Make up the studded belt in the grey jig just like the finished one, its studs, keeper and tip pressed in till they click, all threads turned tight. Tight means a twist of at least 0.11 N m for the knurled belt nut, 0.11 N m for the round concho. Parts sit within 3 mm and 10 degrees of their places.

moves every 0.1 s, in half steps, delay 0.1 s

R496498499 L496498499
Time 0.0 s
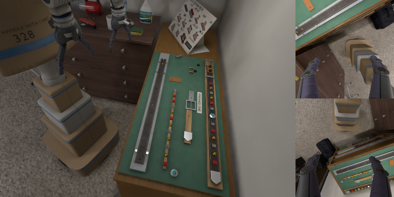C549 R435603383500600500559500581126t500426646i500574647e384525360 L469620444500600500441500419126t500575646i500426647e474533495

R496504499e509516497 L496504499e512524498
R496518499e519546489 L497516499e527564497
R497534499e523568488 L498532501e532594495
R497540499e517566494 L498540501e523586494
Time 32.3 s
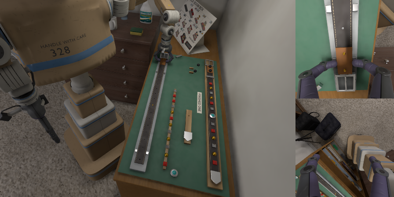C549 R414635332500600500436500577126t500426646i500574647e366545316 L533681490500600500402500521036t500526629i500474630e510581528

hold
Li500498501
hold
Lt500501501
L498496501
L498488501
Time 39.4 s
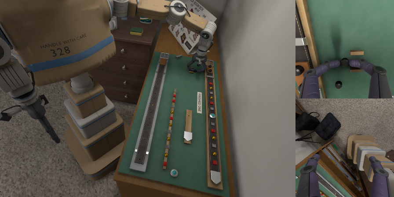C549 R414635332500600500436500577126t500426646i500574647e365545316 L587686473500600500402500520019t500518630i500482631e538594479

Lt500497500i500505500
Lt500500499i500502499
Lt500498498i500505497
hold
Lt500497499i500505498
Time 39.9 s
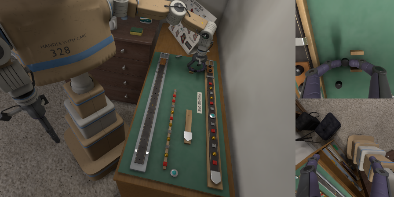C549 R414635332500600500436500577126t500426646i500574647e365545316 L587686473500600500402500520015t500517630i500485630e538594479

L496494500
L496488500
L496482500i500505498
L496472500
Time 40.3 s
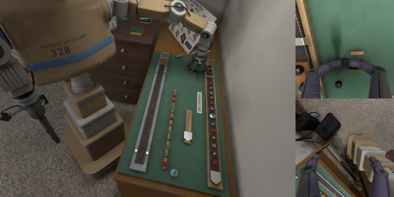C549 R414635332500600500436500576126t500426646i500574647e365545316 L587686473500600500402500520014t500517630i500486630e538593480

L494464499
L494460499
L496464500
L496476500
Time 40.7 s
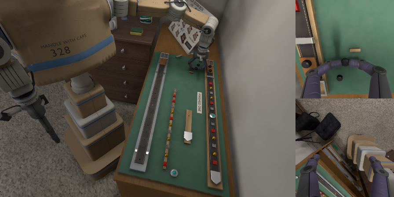C549 R414635332500600500436500576126t500426646i500574647e365545316 L587679473500600500402500520014t500517630i500486630e538589483

hold
hold
L496496500
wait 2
L491494501
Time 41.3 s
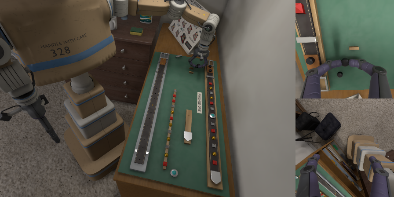C549 R414635332500600500436500576126t500426646i500574647e365545316 L587677473500600500402500520014t500517630i500486630e538588483

L484496505500498500500
L468496513500494500500
L449496520500490500500
L429496530500482500500
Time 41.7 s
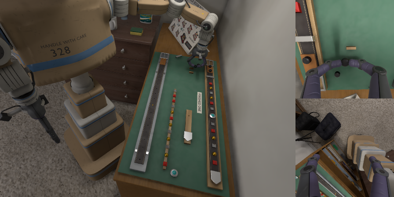C549 R414635332500600500436500576126t500426646i500574647e365545316 L584677474500600500402500518014t500517630i500486630e536587489

L415496537500476500500
L408496537500470500500
L404498539498466501500
L404498539498464501500
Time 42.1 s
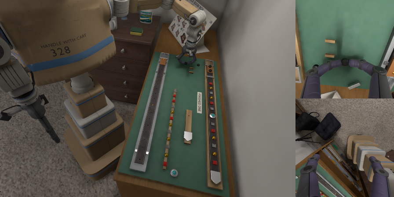C549 R414635332500600500436500577126t500426646i500574647e365545316 L567677481501600501400501501014t500517630i500486630e527585509

L404496539499466503500
Re503500501 L406498538499470503500e444490557
L412498537498474501500e442494551
L423498532498480501500
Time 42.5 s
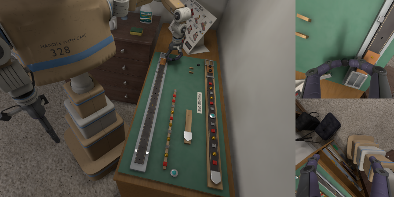C549 R414635332500600500436500577126t500426646i500574647e365545316 L547677490501600501403501476014t500517630i500486630e515581524

L442498525499486503500
L462502515499492503500
L481506507500496500500
hold
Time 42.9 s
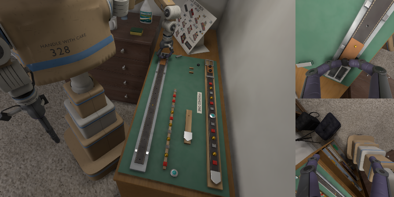C549 R414635332500600500436500577126t500426646i500574647e366545316 L535677495500600500407500464014t500517630i500486630e506579531

hold
hold
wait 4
L499498498
hold
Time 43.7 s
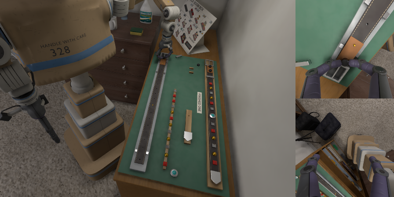C549 R414635332500600500436500577126t500426646i500574647e366545316 L534678496500600500407500464014t500517630i500486630e506579531

hold
L498496501
hold
hold
hold
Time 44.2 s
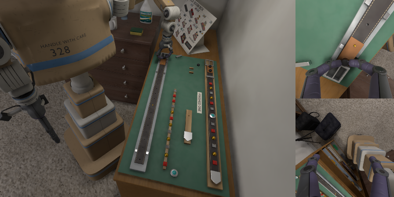C549 R414635332500600500436500577126t500426646i500574647e366545316 L534678496500600500407500464014t500517630i500486630e506579531

hold
hold
L498498501
L497500502
L497502502
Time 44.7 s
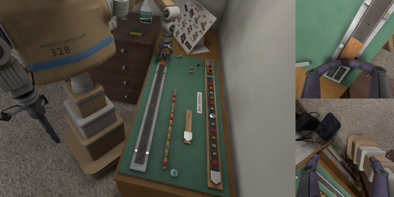C549 R414635332500600500436500577126t500426646i500574647e366545316 L534678496500600500407500464014t500517630i500486630e506579531

L497502502t500496498i500504499
L497502499
L497502499
hold
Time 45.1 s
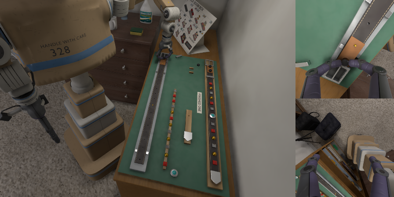C549 R414635332500600500436500577126t500426646i500574647e366545316 L534679496500600500407500464014t500516630i500486631e506579531

hold
L498498501
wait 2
L497498499500544500500t500495498i500507497
L499498498500586500500i500508496
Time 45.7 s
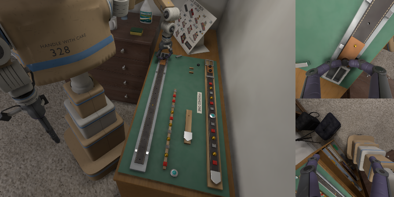C549 R414635332500600500436500577126t500426646i500574647e366545316 L534680496500600500405500468014t500516630i500486631e506579531

L499498498500600500500t500495497i500509496e505498497
L499498498500602500500
L497498499500604500500
L497498499500600500500e503498498
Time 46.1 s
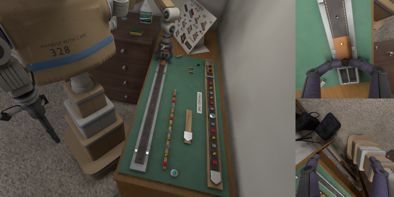C549 R414635332500600500436500576126t500426646i500574647e366545316 L534680496500600500409500542013t500516629i500486630e507578530

L497498499500602500500
L497496499500602500500
L497498499500604500500e503500498
L497498499502604499500
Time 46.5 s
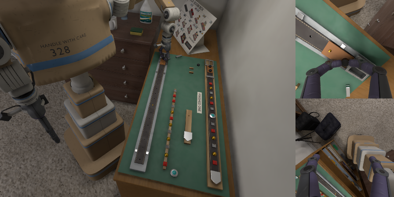C549 R414635332500600500436500577126t500426646i500574647e366545316 L534680495500600500464500593013t500516629i500486630e508577530

L497496499502602499500
L497498499500604500500
L496498500500602500500
L496496500500600500500e502498499
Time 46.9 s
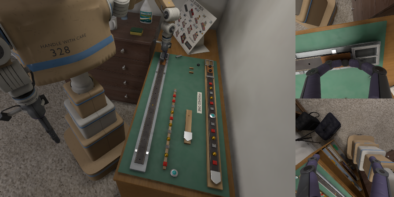C549 R414635332500600500436500577126t500426646i500574647e366545316 L534680495500600500539500592013t500516629i500486630e508576529

L496498500500602500500
L497498502500602500500
L498498501502602499500e503500498
L498498501502604499500
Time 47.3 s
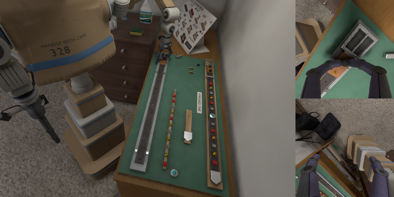C549 R414635332500600500436500577126t500426646i500574647e366545316 L534680495500600500592500539013t500516629i500486630e508575529

L497498502500604500500
L497498502500604500500
L498496501500602500500
L498496501500602500500e502500499
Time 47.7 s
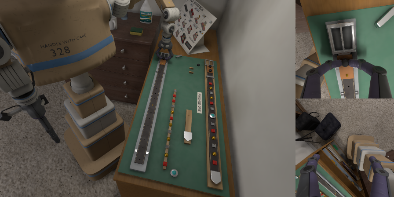C549 R414635332500600500436500577126t500426646i500574647e366545316 L534680496500600500593500463013t500516629i500486630e509574528

L498498501500602500500
L498498501500602500500
L498498501500602500500
L498498501500602500500e502500499
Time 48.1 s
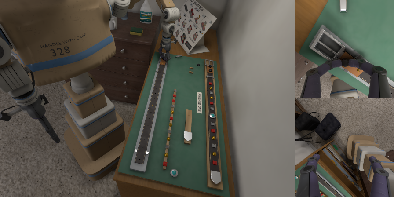C549 R414635332500600500436500576126t500426646i500574647e366545316 L534680496500600500549500413013t500516629i500486630e509573528

L498498501500604500500
L498498501500604500500
L498498501500604500500
L498498501498594501500
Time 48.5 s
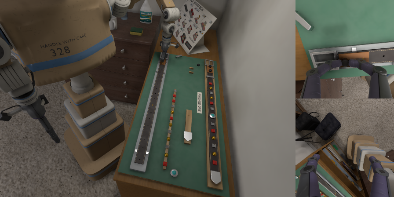C549 R414635332500600500436500577126t500426646i500574647e366545316 L534680496500600501465501406013t500516629i500486630e510573527

L498496501498560501500e500500500
L498496501500522500500
hold
L497498499
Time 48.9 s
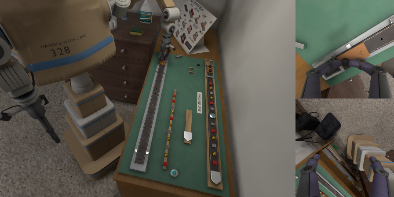C549 R414635332500600500436500576126t500426646i500574647e366545316 L534680496500600500434500425013t500516629i500487630e510572527

Lt500496499i500506497
L497494499499494498500t500499500i500502499
L497492499499482498500t500501500i500499500
L497492499500446500500t500503499i500497500
L497494499500410500500t500505499i500496499
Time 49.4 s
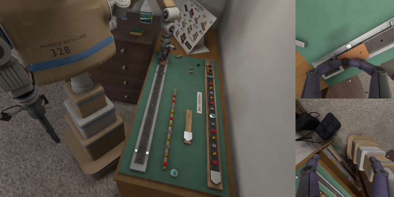C549 R414635332500600500436500576126t500426646i500574647e365545316 L534679496500600500439500421015t500517630i500485631e510572528

L497496499500394500500e498510504
L497498502500394500500t500501500i500496500
L498498501500392500500
L497496499500390500500t500499501
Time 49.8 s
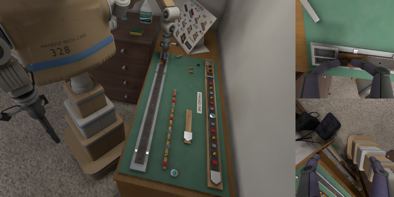C549 R414635332500600500436500577126t500426646i500574647e366545316 L534679496500600500507500400024t500522629i500482630e509573528

L496496498499390498500e498506501
L496496500500392500500
L496498500500392500500
L497498499500392500500e500510500
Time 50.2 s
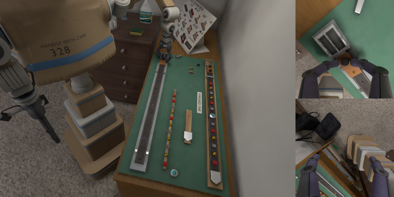C549 R414635332500600500436500576126t500426646i500574647e366545316 L534679496500600500571500430025t500521630i500480630e509573529

L497496499500392500500
L497496499500390500500
L499496498500392500500e499506503
L499498498500394500500
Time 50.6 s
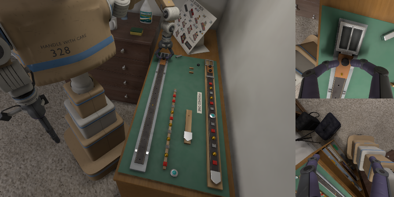C549 R414635332500600500436500576126t500426646i500574647e365545316 L534679496500600500599500515025t500521630i500480630e508574529

L497498499500392500500
L498498501500390500500e500508500
L498496501500392500500
L498496501500392500500
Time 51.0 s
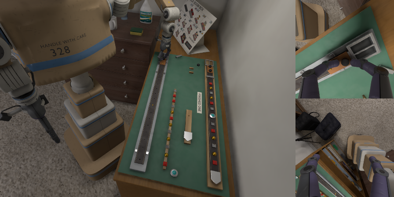C549 R414635332500600500436500577126t500426646i500574647e366545316 L534679495500600500556500583025t500521630i500480630e508576529

L499496498500390500500e502510499
L499498498500392500500
L498498501500392500500
L498496501500392500500
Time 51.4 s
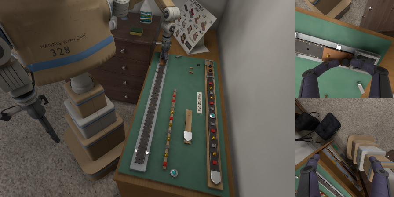C549 R414635332500600500436500577126t500426646i500574647e365545316 L534679495500600500479500598025t500521630i500480630e507577530

L498496501500392500500e498510501
L498496501500390500500
L498496501500392500500
L498498501500392500500
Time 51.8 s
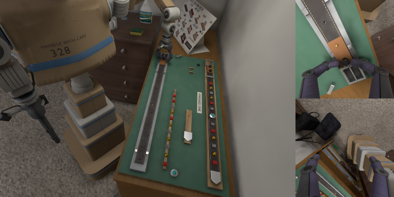C549 R414635332500600500436500576126t500426646i500574647e365545316 L534679495500600500414500550025t500521630i500480630e507578530

L498500501502394499500e499508503
L498500501502400499500
L497498499499438498500
hold
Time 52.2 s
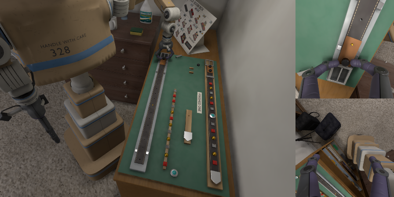C549 R414635332500600500436500577126t500426646i500574647e366545316 L534679496500600500402500483025t500521630i500480630e507580530

hold
L498496501500500500500
hold
Lt500495500i500505500
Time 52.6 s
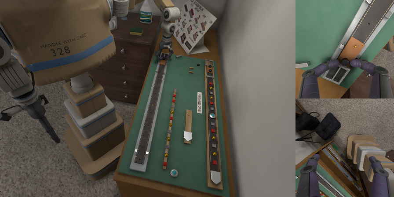C549 R414635332500600500436500577126t500426646i500574647e366545316 L534679496500600500407500464025t500521630i500480630e506579531

hold
Lt500495500i500505500
Lt500502500i500505500
Li500505500
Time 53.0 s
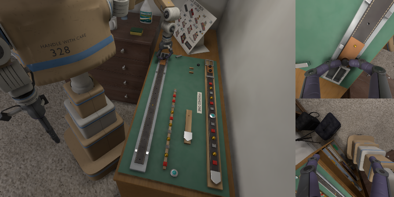C549 R414635332500600500436500577126t500426646i500574647e366545316 L534679496500600500407500464016t500517631i500484631e506579531

Lt500499499i500502499
Lt500495497i500506496
Lt500492496i500510494
L496498500500508500500i500510494
L497498499500544500500t500492496i500511494
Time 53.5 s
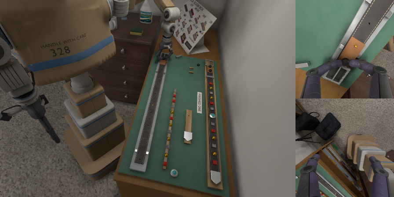C549 R414635332500600500436500577126t500426646i500574647e366545316 L534679496500600500407500464014t500517629i500487630e506579531

L497496499500580500500t500492497i500512494
L497496499500598500500e503500498
L497496499500602500500t500493497
L497498499500604500500
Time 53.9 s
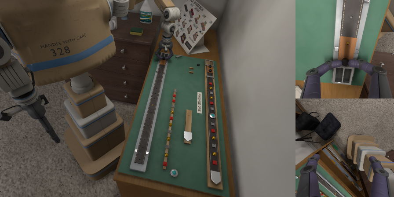C549 R414635332500600500436500577126t500426646i500574647e365545316 L534679496500600500401500514013t500516630i500487630e507579530

L497498499500602500500
L497496499500602500500e503498498
L496498500500604500500
L496498500500602500500
